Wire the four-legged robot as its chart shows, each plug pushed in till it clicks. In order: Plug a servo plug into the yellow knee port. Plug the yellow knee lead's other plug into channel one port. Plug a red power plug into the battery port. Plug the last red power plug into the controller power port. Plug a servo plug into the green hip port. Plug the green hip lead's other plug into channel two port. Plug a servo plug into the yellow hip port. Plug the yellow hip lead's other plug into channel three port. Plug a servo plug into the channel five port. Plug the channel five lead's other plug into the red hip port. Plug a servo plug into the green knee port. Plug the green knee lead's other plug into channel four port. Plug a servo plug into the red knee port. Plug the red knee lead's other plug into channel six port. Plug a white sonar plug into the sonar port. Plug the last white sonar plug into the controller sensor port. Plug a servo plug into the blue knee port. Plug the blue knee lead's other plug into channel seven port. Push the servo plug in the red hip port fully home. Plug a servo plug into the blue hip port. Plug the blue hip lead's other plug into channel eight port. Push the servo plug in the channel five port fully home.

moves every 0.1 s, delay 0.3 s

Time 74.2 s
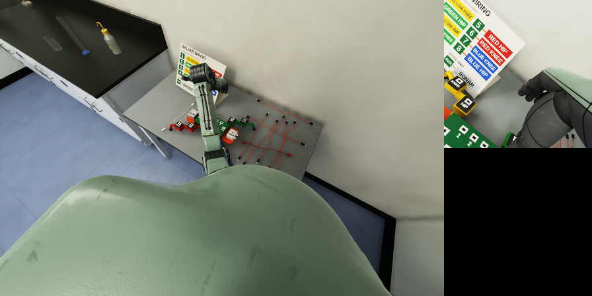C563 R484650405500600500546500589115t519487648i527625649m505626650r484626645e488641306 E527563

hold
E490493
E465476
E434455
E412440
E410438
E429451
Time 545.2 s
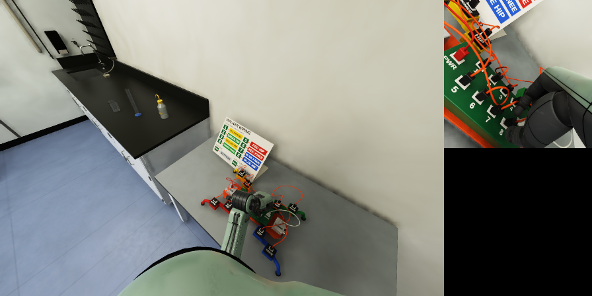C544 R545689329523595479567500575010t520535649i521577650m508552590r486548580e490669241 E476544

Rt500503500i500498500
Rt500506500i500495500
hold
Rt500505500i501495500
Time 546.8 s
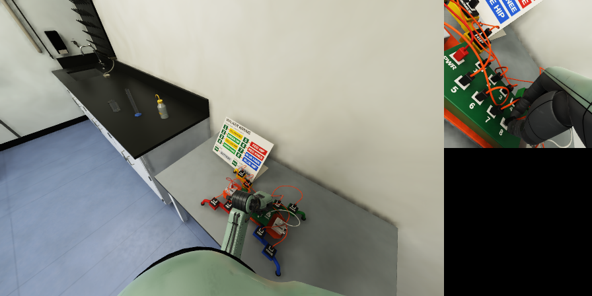C544 R545689329523595480567500575000t520545649i524568651m508552584r486548575e490669241 E476544

Rm500500496r500501497
hold
Rm500501497r500501497
hold
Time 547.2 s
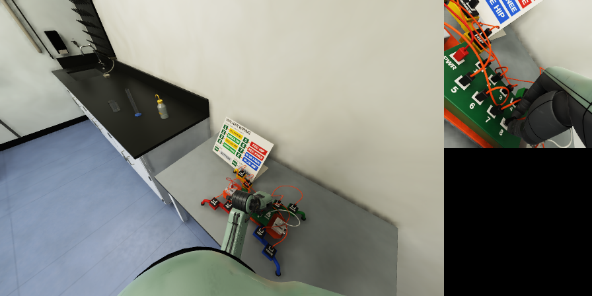C544 R545689329523595480567500575000t519545649i522567651m509552580r486549571e490669241 E476544

R499500499
R498500498m500501499r500501499
R498501498
R499502498
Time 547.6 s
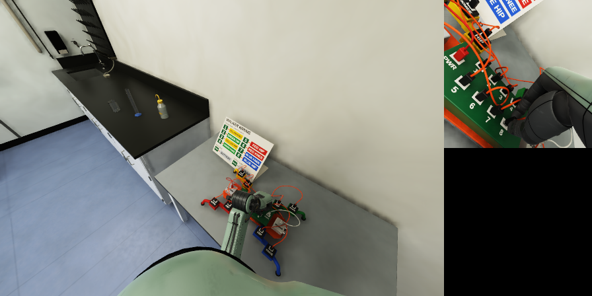C544 R545689329523595480567500575000t519545649i522567651m508553576r486550568e490669241 E476544

R499504498
R499505498
R498507497
R498508497
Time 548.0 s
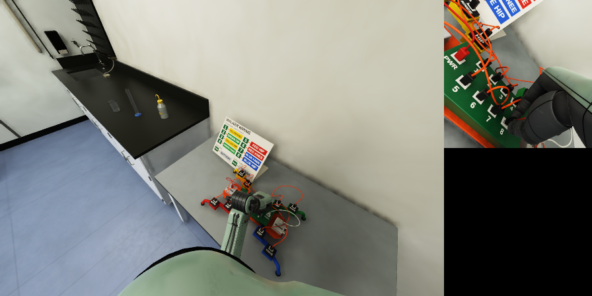C544 R545689328523595480567499575000t519545649i522567651m508554576r486551568e489669240 E476544

R499508497
R499507497
hold
hold
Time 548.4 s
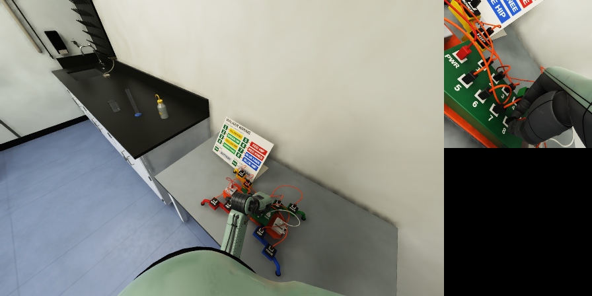C544 R544691328523595480567499575000t519545649i522568651m508554576r486551568e489669239 E476544

R499502499t503524491i504476490
R500499499500500500500t503515495i503485494m500500502r500499503
R499500500t501500498i498498497m500498509r500499506
R498498500t500490500i491509499m499500510r500497511
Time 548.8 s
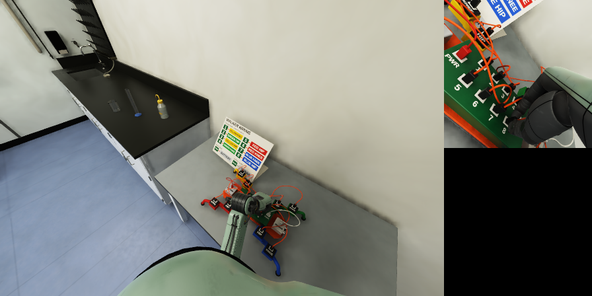C544 R545691328523595480567499575000t519545649i522568651m508554576r486551568e489669239 E476544

R500490500t501489500i496510500m499500507
R500480500t500490500i497510500m500500506r500499506
R499471501t500496500i498504500m500500503
R497466503500500501500t500500501i499500500m500500502
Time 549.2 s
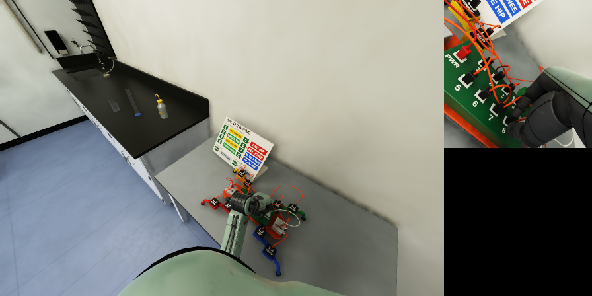C544 R545690328524595481567499575003t520540648i522572650m508553585r486549576e489669239 E476544

R491470509501500502500t500501500m500500501
R483478517501500503500t500501500
R473489526502501504500
R466499532503501504500
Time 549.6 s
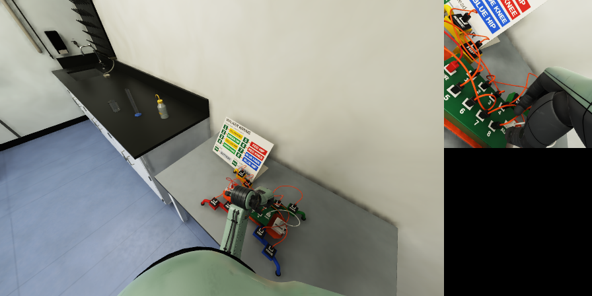C544 R543677329523596482566498575012t519534649i520578650m508553588r486548580e491669245 E476544

R467508530502500504500
R474513524501500503500
R485517514501500502500
R495519505
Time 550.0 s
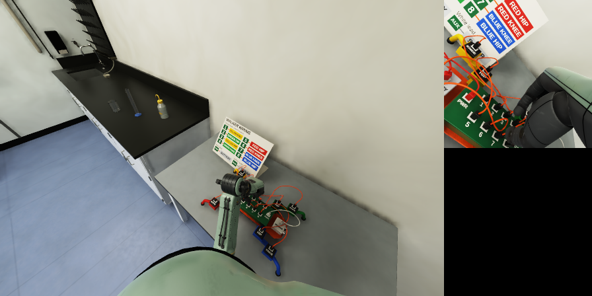C544 R531674341518597485567499574011t519535649i520578650m508553589r486548580e492668255 E476544

R500513500
hold
R500501499
hold
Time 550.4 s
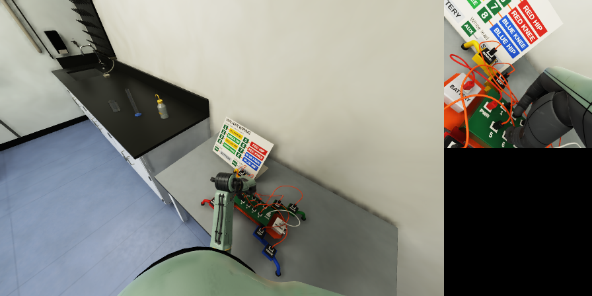C544 R525681346516598485567500574011t519535649i520578650m508553589r486548580e491668257 E476544

R500501500
R501507501
R501513502
R500515501
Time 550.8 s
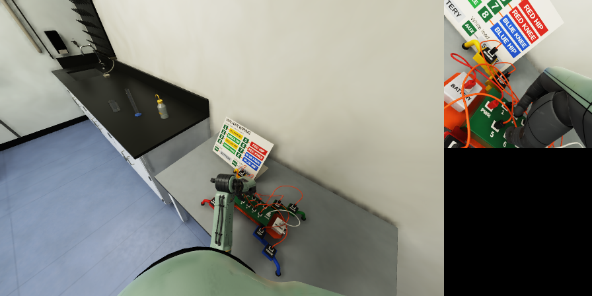C544 R525681346516598486567500574011t519535649i520578650m508553589r486548580e491668255 E476544

R500513500
R500511500
R500509500
R500507500
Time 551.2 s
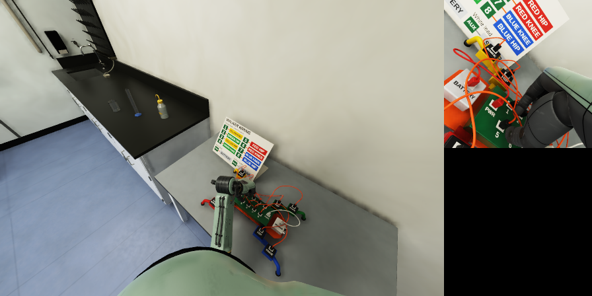C544 R525687347516598485567500574011t519535649i520578650m508553589r486548580e491668254 E476544

R500505500
R500503500
hold
hold
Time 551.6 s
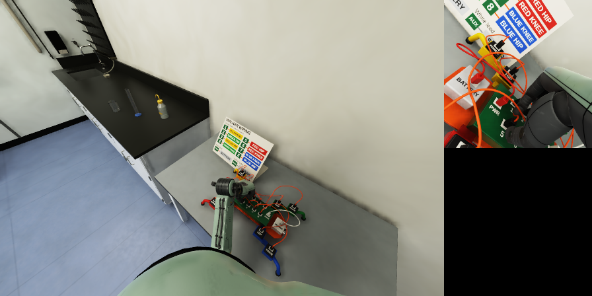C544 R526690347516598486567500574011t519535649i521577650m508553589r486548580e491669252 E476544

Rt500501500i500499500
Rt500505500i501495500
hold
Rt500505500i501496500
Rt500504500i500495500
Rt500499500
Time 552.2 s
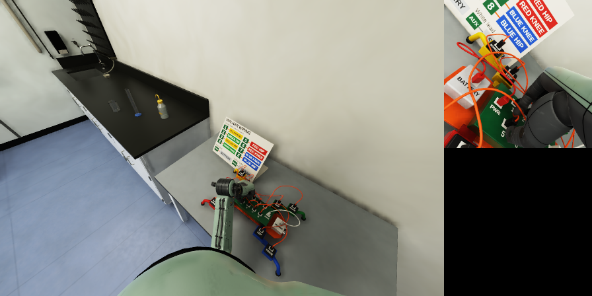C544 R526690347516598486567500574008t520536649i521575650m508553589r486548580e491669252 E476544

Ri500495500
Ri501494500
Ri501494500
Ri501493499
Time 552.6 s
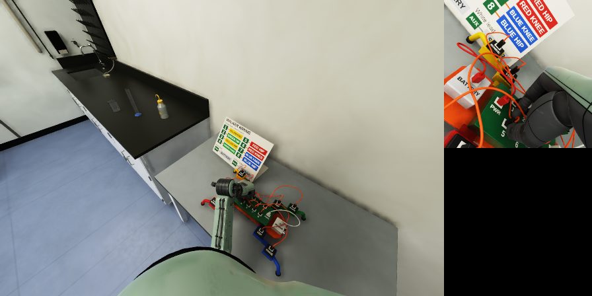C544 R526690347516598486567500574003t520540649i521571651m508553589r486548580e491669252 E476544

Ri501492499
Ri501493498
Rt500506499r500500499
Rt501515497i502487496m500500497r500500497
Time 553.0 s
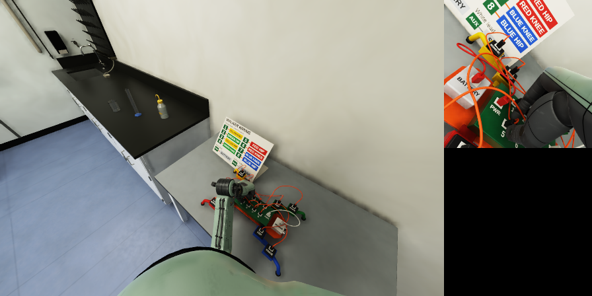C544 R526690347516598486567500574003t519537649i522566651m508553589r486548580e490669252 E476544

Rt502525493i504480492m500500496r500500496
Rt503529491i505476490
Rm500500496r500500497
Ri505475489m500500496r500500497
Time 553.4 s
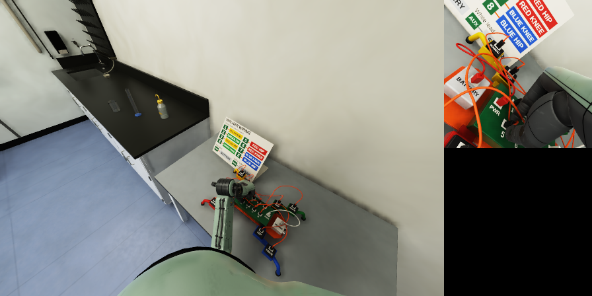C544 R526690347516598486567500574002t519536649i522562650m508553589r486548579e490669252 E476544

Rm500500496r500500497
Rm500500496r500501497
Rt503527491m500500496r500501497
hold
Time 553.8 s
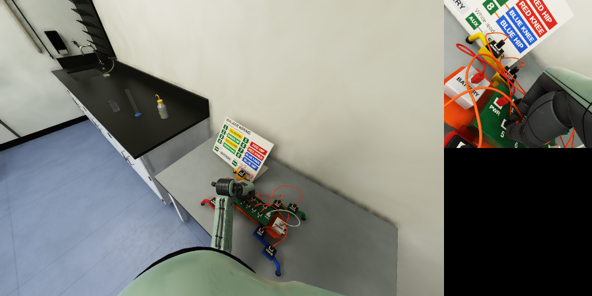C544 R526690347516598486567500574000t520539649i522562650m508553583r486548574e490669252 E476544

Rm500501497r500501497
hold
hold
Rm500500499r500502498
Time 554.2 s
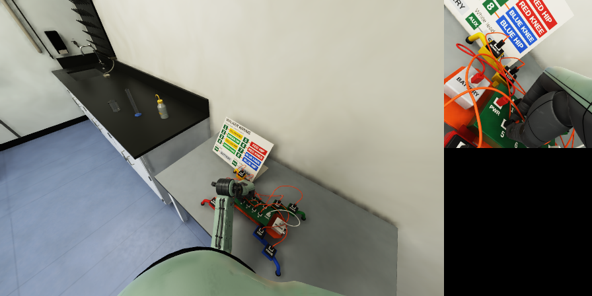C544 R526690347516598486567500574000t520539649i522562650m508553578r486549571e490669252 E476544

hold
R501501501
hold
R500502499
R499503498
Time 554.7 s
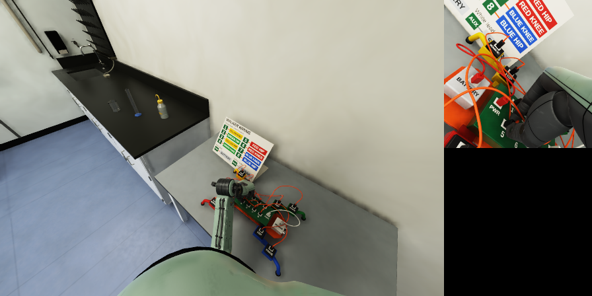C544 R526690347516598486567500574000t520539649i522562650m508554576r486552567e490669252 E476544

R499505498
R499506498
R499507498
R499508498
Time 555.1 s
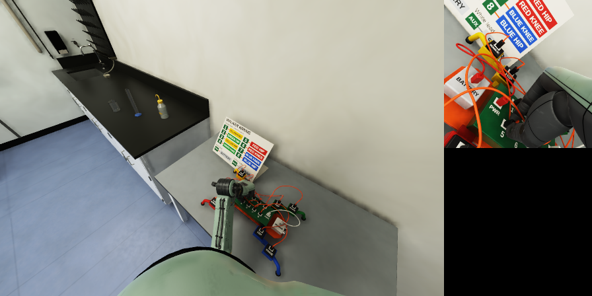C544 R526690347516598486567500574000t520539649i522562650m508554576r486552567e491669252 E476544

hold
hold
R500503500500500500500t503524492i504478491m500500501r500499501
R500500500t501513496i501494497m500499506r500498505
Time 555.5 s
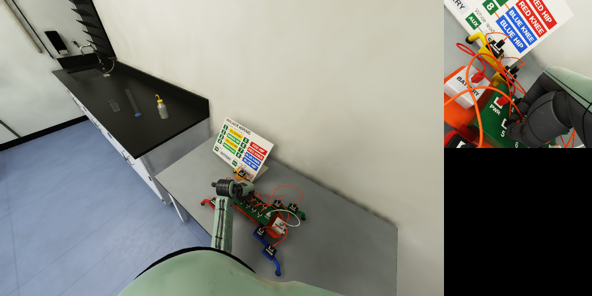C544 R526691347516598487567499574000t519539649i522562650m508554576r486552567e491669251 E476544

R500500500t501501499i499511501m500499510r500497509
R500498500t500496500i498514500m500501509r500500508
R500489501t501494500i499514499m500500507r500499507
R500478502t501495500i499510499m500500503r500499505
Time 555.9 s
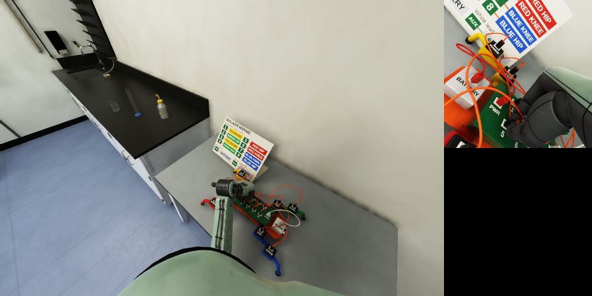C544 R526690347516598487567499574000t519540649i522564651m508553580r486550570e490669251 E476544

R499467503t500498500i499503500m500500502
R498458504i500499500m500500502
R496450505500497497500
R492447506500493494500
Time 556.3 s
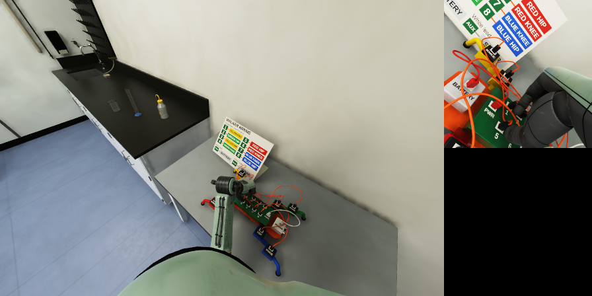C544 R526684347516598487567499574012t520535649i521579650m508553588r486549579e491669254 E476544

R480456510500491492500
R467469516499490491500
R455480522498489490500
R448488525496488490500
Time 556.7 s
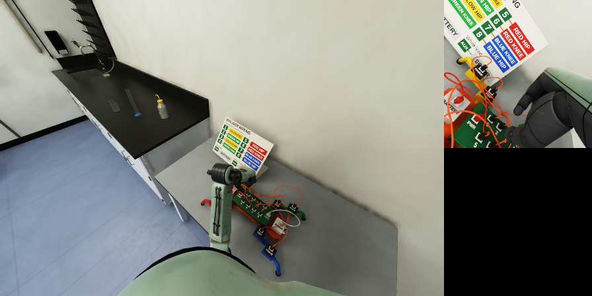C544 R523662350523597489562494579012t519534649i521578650m508553590r486548580e491666265 E476544

R445492526494488490500
R446492526494489491500
R446492526494490491500
R446492526494490492500
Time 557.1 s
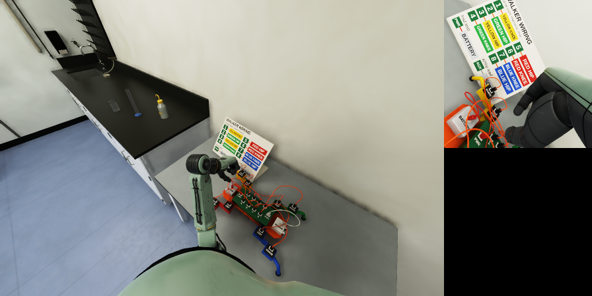C544 R504654360539591490546490588011t519534649i521578650m508553590r486548580e484663275 E476544

R445492526494491493500
R447492526494492493500
R450492525495494494500
R455492522496495496500
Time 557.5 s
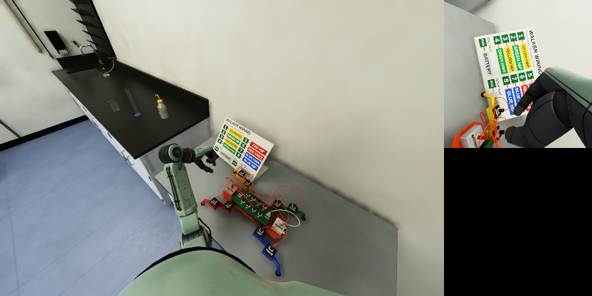C544 R480650372553584488531494595011t519534649i521578650m508553590r486548580e471657286 E476544

R464494518497496498500
R474496513499497499500
R487498507
R497499502
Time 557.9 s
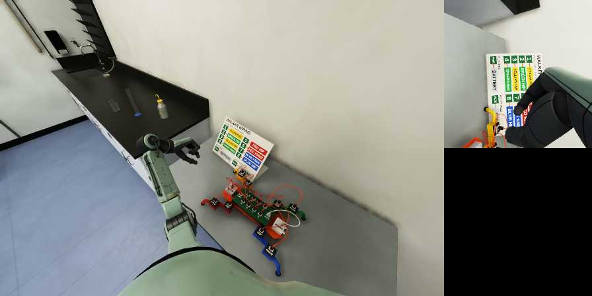C544 R459646382562577486522500597011t519534649i521578650m508553590r486548580e458646296 E476544

hold
hold
R501501500500500500500
R500500500
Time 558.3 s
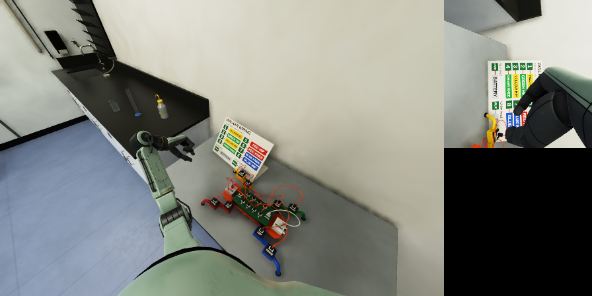C544 R454645385563577487521500598011t519534649i521578650m508553590r486548580e453642299 E476544

R500500500
hold
hold
hold
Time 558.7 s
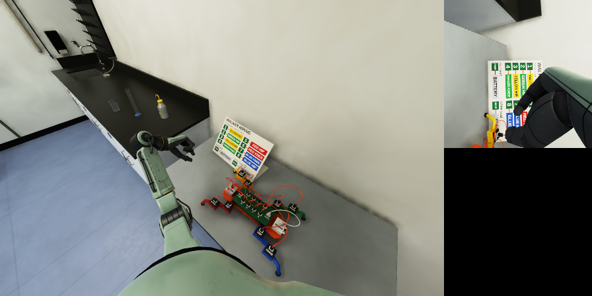C544 R454645385563577487521500598011t519534649i521578650m508553590r486548580e453643299 E476544

hold
hold
hold
hold
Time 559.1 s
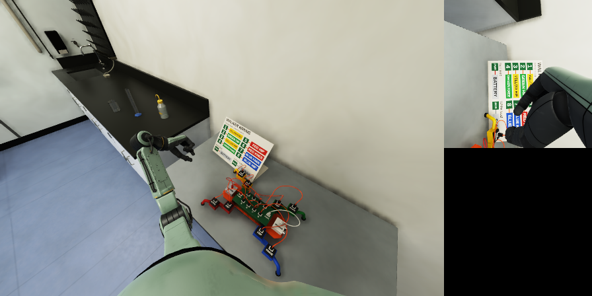C544 R454645385563577487521500598011t519534649i521578650m508553590r486548580e453643299 E476544

hold
hold
hold
hold
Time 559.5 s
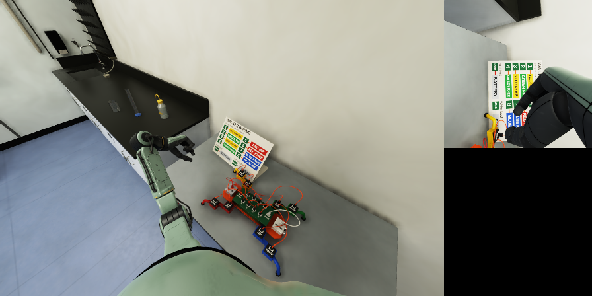C544 R454645385563577487521500598011t519534649i521578650m508553590r486548580e453643299 E476544

done
